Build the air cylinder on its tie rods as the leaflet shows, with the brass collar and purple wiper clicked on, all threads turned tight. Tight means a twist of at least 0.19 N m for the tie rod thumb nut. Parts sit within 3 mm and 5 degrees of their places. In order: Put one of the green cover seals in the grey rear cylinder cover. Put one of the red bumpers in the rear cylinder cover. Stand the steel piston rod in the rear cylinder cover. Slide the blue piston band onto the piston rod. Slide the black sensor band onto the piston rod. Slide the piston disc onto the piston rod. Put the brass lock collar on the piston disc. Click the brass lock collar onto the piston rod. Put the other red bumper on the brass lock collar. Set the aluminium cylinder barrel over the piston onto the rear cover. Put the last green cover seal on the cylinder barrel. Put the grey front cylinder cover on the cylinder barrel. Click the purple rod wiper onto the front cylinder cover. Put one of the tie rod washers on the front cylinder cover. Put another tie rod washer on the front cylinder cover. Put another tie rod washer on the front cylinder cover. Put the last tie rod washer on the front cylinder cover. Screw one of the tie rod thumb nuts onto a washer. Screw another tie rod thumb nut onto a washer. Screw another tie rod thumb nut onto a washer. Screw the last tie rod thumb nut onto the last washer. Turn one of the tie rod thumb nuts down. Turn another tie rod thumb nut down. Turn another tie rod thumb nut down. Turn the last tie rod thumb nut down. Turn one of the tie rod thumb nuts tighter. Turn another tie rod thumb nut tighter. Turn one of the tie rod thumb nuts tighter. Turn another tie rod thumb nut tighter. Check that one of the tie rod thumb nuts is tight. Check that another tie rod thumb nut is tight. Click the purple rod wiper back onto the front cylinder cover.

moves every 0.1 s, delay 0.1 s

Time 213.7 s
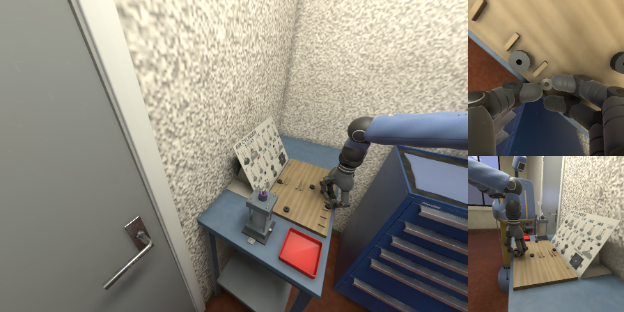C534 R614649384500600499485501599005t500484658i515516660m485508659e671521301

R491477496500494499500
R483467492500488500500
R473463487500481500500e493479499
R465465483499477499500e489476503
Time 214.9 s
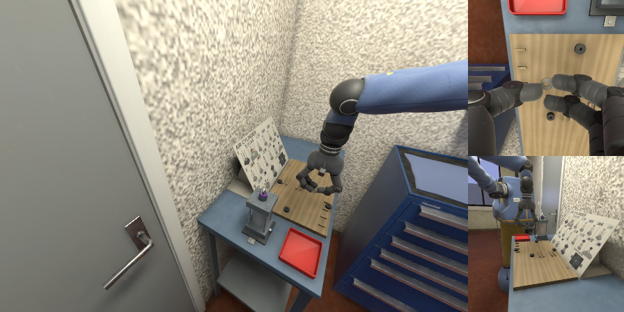C534 R579615367502600500416501555005t500484658i515516660m485508659e659496303

R457473481499474500500e480479507
R457474480499474500500e479479507
R456475480499474501500e478480506
R455476479499474501500i500495498
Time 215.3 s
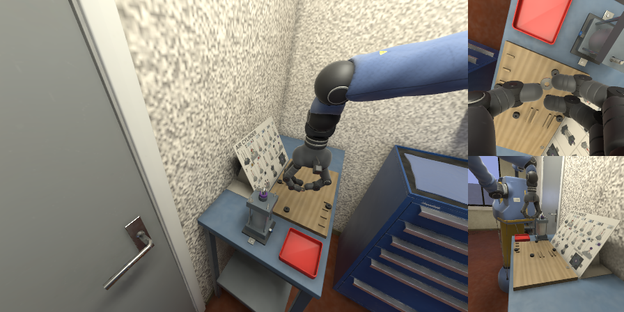C534 R562604359502600501402502519005t500484658i515516660m485508659e650486306

R455477479499474500500
R454480479499474500500
R453486479499474500500e472484511
R456492480499476500500e472487512
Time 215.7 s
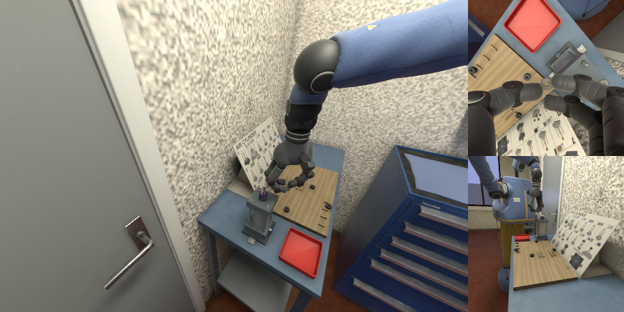C534 R543594351502600501402502481005t500484658i515516660m485508659e638477310

R466503484499480501500e480497513
R479512490499485501500
R491511496499492501500
hold
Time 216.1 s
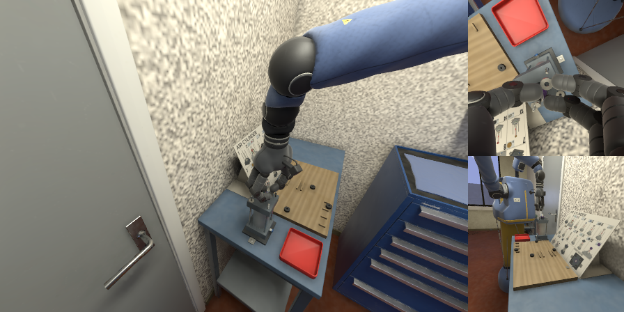C534 R530595345502600501412502453005t500484658i515516660m485508659e628473315

hold
hold
hold
hold
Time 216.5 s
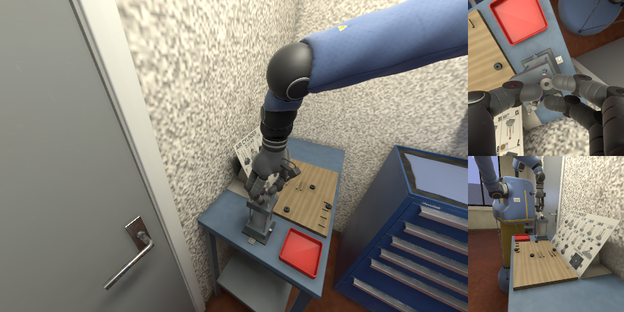C534 R529596344501600500413501451005t500484658i515516660m485508659e627474316

R498499499
hold
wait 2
R501510499
R503519500
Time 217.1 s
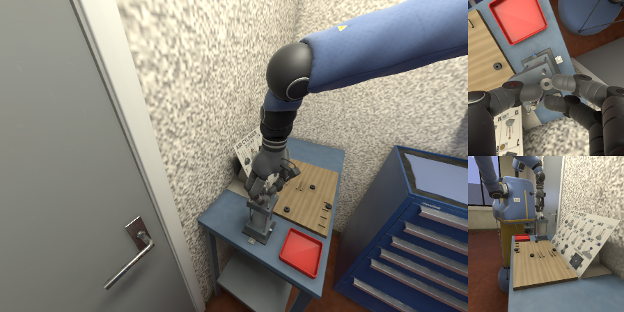C534 R529596344501600500413501451005t500484658i515516660m485508659e627475317

R503520500
R501514500
R499509499
R498506498
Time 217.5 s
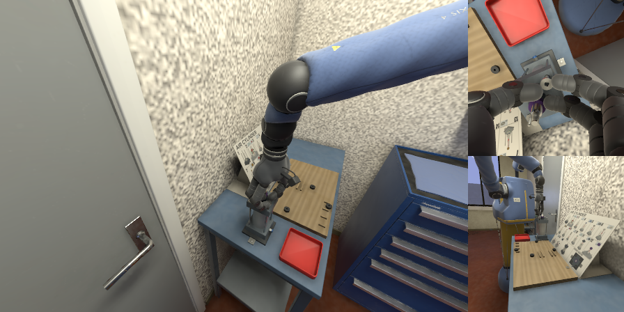C534 R530604344501600500413501451005t500484658i515516660m485508659e628480320

hold
hold
R499499499
Re501499498
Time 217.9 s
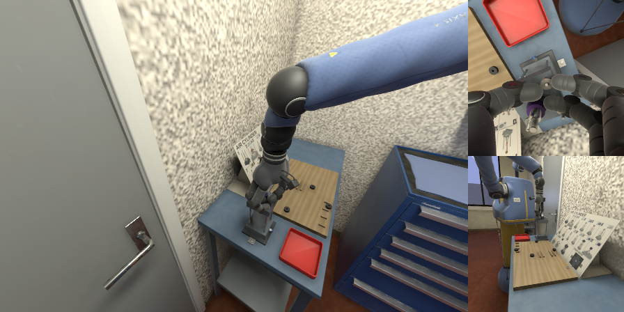C534 R530606344501600500413501451005t500484658i515516660m485508659e628480320

hold
hold
R499506499t500504498i500494497m500498499
R499511500t500506498m500497499
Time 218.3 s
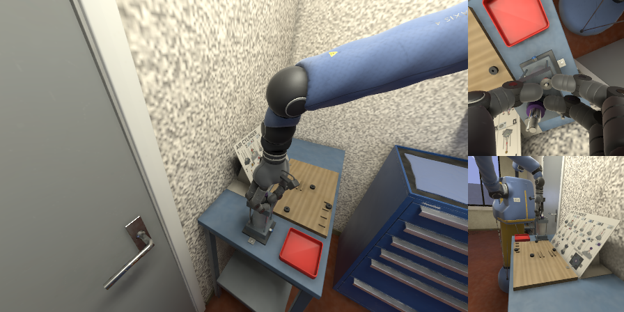C534 R530606344501600500413501451005t500484659i515516660m485508659e628480320

R499509500t500502499i500498499m500499500
Rt500499500i500501500m500502501
Rt500497500i500502500m500504501
Rt500496500i500504500m500506501
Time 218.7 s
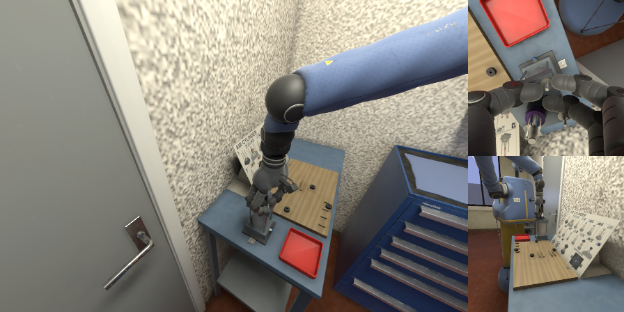C534 R530609344501600500413501451005t500484659i515516660m485507659e627482322

Ri500503500m500509501
Ri500501500m500508501
Ri500499500
hold
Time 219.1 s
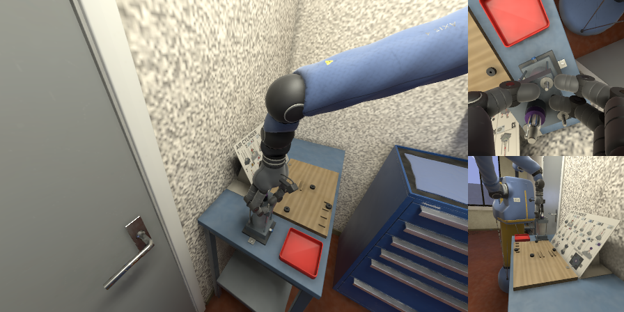C534 R530609344501600500413501451015t500481659i515519660m485517660e627482322

hold
R498486499m500501500
R499471500t500497500i500503500m500504500
R502459504500498500500t500496500i500504500m500505500e507479478
R506455512500497500500t500496500e507478476
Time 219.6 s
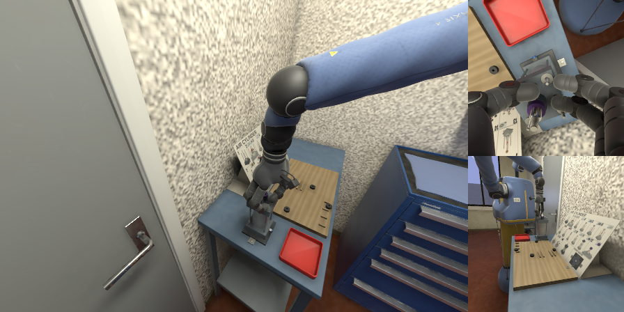C534 R531601345501600500413501451018t500479659i515519661m485519660e629476316

R512462526500497500500e508486482
R518475537500497500500e508495489
R522491545500497499500e506503498
R524500547500497499500e504508504
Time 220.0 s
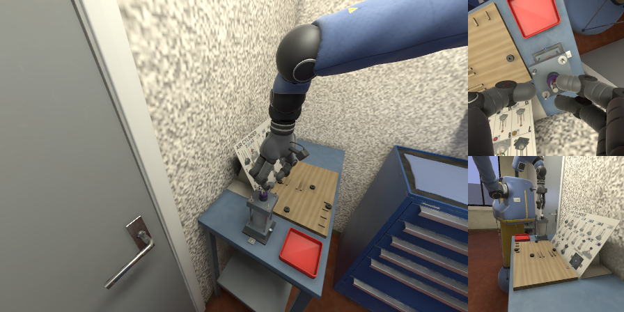C534 R537588357500600500415500447024t500476659i515522661m485522660e632473311

R524507546500497499500e503511508
R523512545501497499500e502512509
R523516544501497499500e500514512
R523517544501497499500e500515513
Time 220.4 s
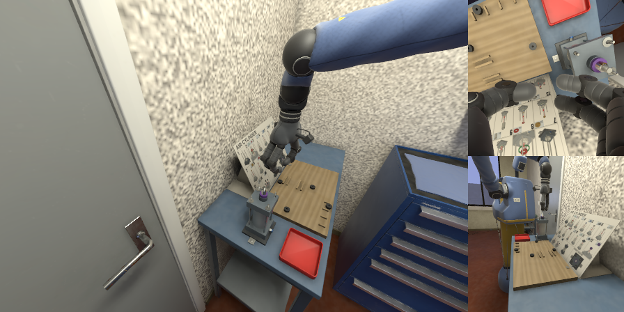C534 R548592377500600499418500443024t500476659i515522661m485522660e632477315

R522519544501497500500e499515514
R522521543502497500500
R522522542502496499500
R522523542501497499500
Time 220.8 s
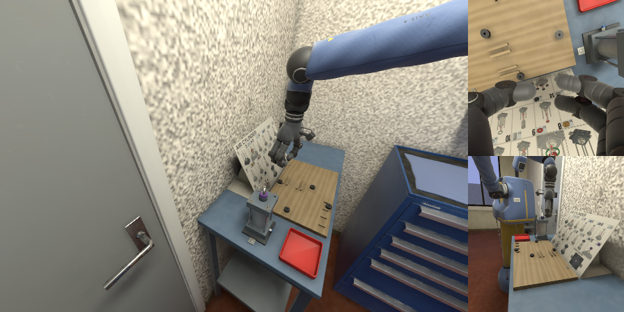C534 R557599393500600499420499440024t500476659i515522661m485522660e631482319

R521524542501497499500e492519518
R521525541502497499500e490518518
R521525541502497499500e490520519
R521526541501497500500e489523521
